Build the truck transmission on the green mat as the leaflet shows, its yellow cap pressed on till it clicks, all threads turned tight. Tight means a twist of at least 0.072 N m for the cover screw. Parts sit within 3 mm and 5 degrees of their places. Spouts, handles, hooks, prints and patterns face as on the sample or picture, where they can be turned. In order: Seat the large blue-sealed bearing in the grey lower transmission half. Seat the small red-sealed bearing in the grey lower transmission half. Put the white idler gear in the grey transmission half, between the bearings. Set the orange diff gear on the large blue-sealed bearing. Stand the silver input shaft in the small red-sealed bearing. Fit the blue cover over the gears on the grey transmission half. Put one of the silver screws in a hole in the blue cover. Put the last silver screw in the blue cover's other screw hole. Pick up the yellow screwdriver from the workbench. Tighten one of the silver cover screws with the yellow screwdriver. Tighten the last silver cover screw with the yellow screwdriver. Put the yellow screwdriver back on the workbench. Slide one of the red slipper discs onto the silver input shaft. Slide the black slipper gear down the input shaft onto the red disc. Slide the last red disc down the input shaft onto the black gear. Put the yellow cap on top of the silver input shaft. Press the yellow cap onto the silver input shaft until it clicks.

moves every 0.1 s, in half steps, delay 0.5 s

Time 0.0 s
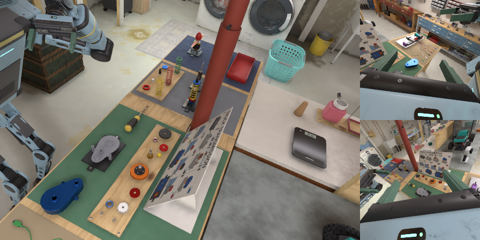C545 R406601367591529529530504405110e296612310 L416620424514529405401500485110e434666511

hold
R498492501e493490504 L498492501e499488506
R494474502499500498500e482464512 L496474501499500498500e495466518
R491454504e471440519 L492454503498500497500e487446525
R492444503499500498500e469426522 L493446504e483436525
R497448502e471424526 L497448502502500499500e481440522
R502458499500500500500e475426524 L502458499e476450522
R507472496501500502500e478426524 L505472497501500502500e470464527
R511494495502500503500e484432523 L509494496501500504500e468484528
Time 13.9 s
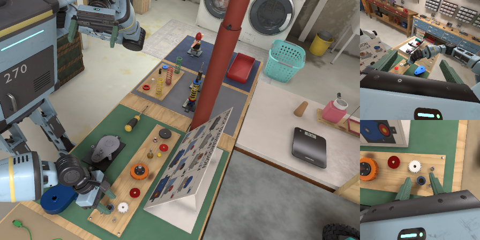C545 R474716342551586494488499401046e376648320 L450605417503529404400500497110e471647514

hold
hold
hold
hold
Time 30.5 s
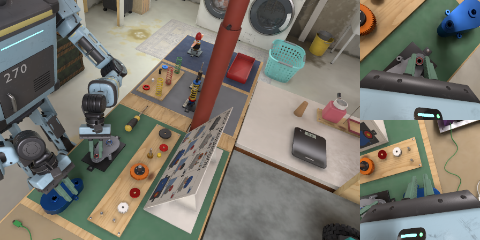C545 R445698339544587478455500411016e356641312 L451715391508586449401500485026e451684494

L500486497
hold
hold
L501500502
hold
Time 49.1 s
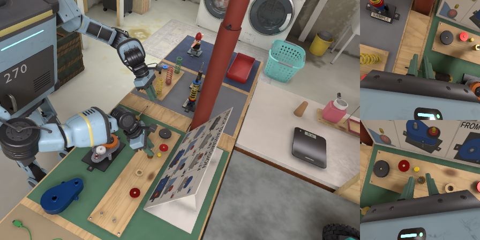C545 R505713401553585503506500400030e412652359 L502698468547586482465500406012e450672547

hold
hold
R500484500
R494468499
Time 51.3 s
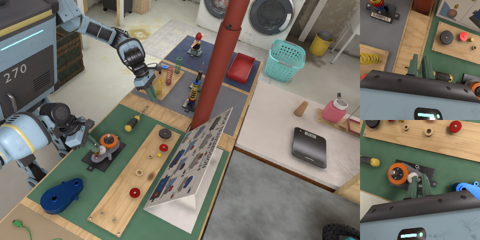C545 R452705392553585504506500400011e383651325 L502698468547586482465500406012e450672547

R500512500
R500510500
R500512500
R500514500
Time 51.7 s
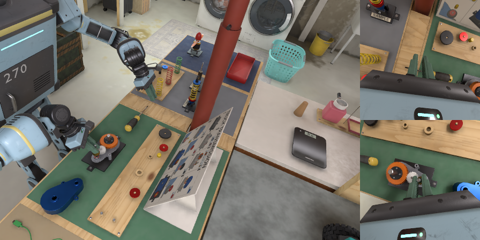C545 R452706392553585504506500400011e383651325 L502697468547586482465500406012e450672547

hold
R500502500
hold
hold
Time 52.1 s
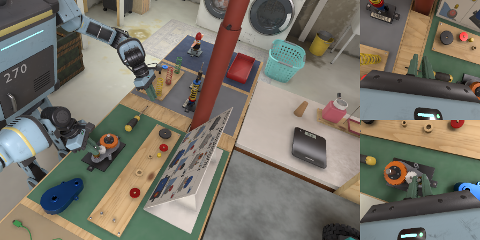C545 R452709392553585504506500400011e382653325 L502698468547586482465500406012e450672547

R500500500500500500511
hold
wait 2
R500490500
R500476500
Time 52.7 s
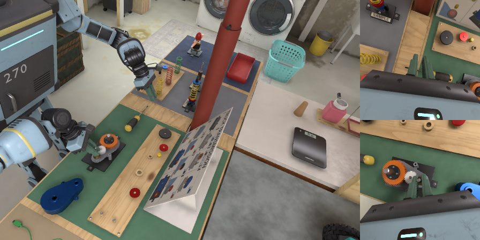C545 R452710392553585504506500400011e382653325 L502698468547586482465500406012e450672547

R495466491498496501540
R484468474497488505540
R474478456494478508540e459458466
R468492443493472511540e445458462
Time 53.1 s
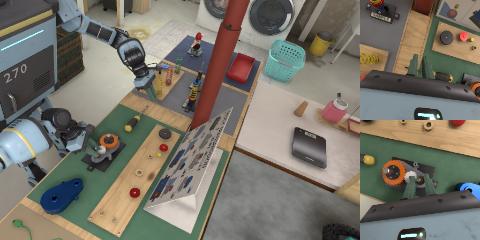C545 R452710392553585504506500400022e382653325 L502698468547586482465500406012e450672547

R466502437493470511540e438466463
R465506436495468509540
R466504437495468509527
R468504436495468509500
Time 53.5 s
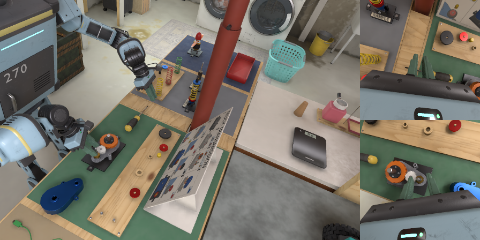C545 R450703388550586506513499401047e378646321 L502698468547586482465500406012e450672547

R466506437495468509500
R466504437496468508500
R465504436498466507500
R465504436498466507500
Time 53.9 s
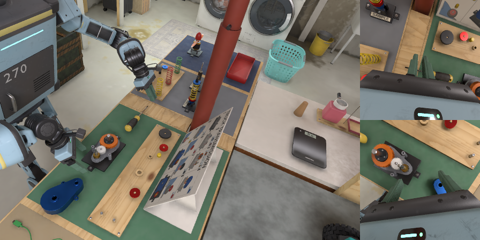C545 R443703376543590512533497406098e367641315 L502698468547587482465500406012e450672547

R469508440499468506500
R472514445499470506500e472492497
R478522458499478506500e483496498
R491528479e494504499
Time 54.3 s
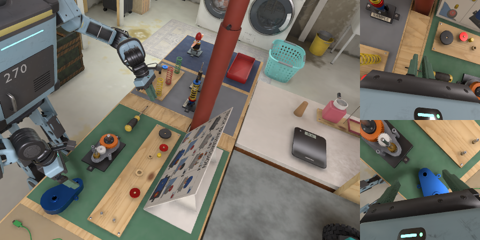C545 R436704362534592518555496416110e354637311 L502698468547586482465500406012e450672547

R496526495500496500500e503508500
R500512500
hold
hold
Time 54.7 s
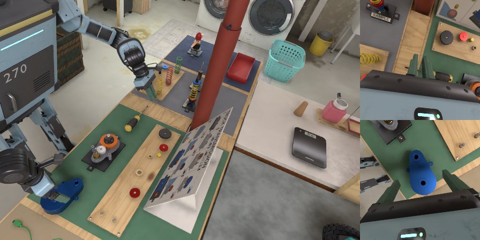C545 R428706347523594525575499434110e344635310 L502697468547586482465500406012e450671547

hold
R496510498500502500500
R492522496498504501500
R491532495498504501500
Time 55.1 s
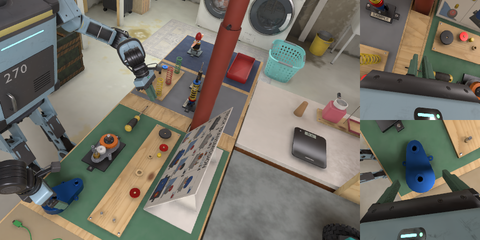C545 R427710346522594526577500436110e344636310 L502698468547586482465500406012e450672547

R495538497500504500500
R496536498
R498528501500500500465
R500516500500500500500
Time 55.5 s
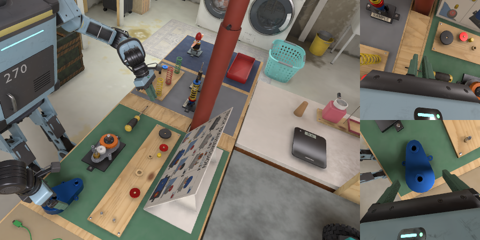C545 R427711346522594526577500436110e344636310 L502697468547586482465500406012e450672547

R502508499
hold
hold
hold
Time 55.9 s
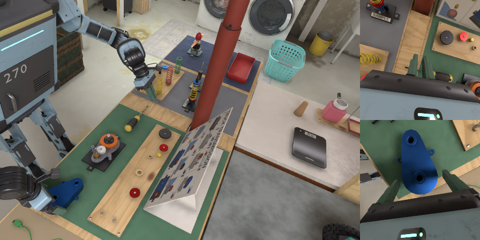C545 R425719345523594525575500434107e344639310 L502698468547586482465500406012e450672547

R500490500
R501476502500504500500
R510460515501520507500
R517452530502538514500
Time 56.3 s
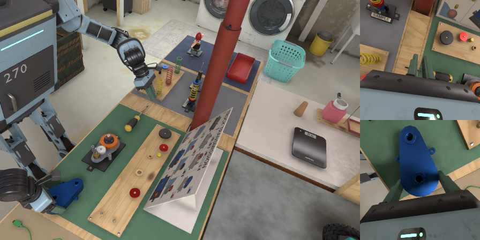C545 R425721345523594525575500434087e345640310 L502698468547586482465500406012e450672547

R529454544500554518500
R532464551499566521500e573486510
R535468554498572523500
R535468554498572520500
R535468554496572517500
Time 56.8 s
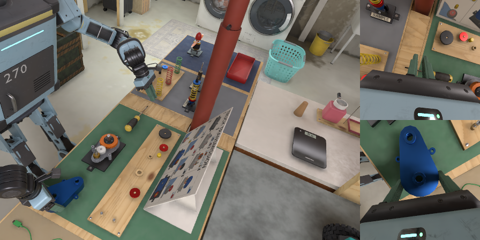C545 R426716346522595524570502429087e345638310 L502697468547586482465500406012e450672547

R533468553494574515500
R535468554493574511500
R535468554492574509500e583482543
R535468554491574508500e582478549
